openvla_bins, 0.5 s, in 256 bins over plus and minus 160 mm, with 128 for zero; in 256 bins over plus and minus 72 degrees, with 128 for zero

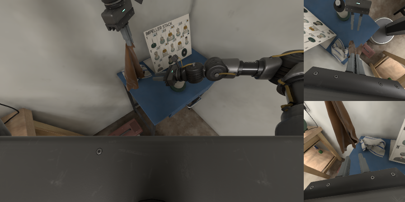R 24 -139 585, -82 -6 57, 36 -82 44, 26. L -93 -247 426, 18 45 87, -41 84 -35, 3. Base. Head 0 62. Camera 1440, 0 -47 -88

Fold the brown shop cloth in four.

107 128 134 132 116 127 59 122 124 118 128 140 150 8 128 128 128 128 128
